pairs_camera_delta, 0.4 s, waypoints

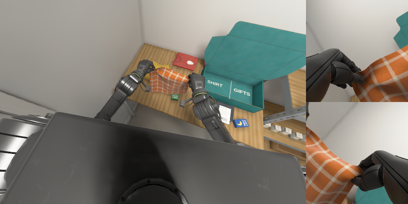R 191 -117 538, 0 -31 95, 1 -95 -31, 0, tips 13 39 102, 17 48 105, 3 45 104, -11 42 102, -24 43 91. L -1 -190 570, 44 -21 87, -22 92 33, 0, tips 13 -34 106, 18 -41 105, 7 -40 107, -10 -38 102, -23 -40 92. Base. Camera 1538, 0 -41 -91

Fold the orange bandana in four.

R: position x=-37 y=+13 z=+7 rotation rx=+0.2 ry=-0.1 rz=-0.4 thumb thumb_x=+2 thumb_y=+13 thumb_z=-6 index index_x=-1 index_y=-12 index_z=-5 middle middle_x=+0 middle_y=-4 middle_z=-2 little little_x=+0 little_y=+1 little_z=+0 | L: position x=-39 y=+11 z=+5 rotation rx=-0.3 ry=+0.3 rz=-0.1 thumb thumb_x=+3 thumb_y=-27 thumb_z=-11 index index_x=-1 index_y=+13 index_z=-6 middle middle_x=-2 middle_y=+8 middle_z=-4 ring ring_x=+0 ring_y=+0 ring_z=+0 little little_x=+0 little_y=+0 little_z=+0 | base forward=-1 left=+0 turn_left=-0.1
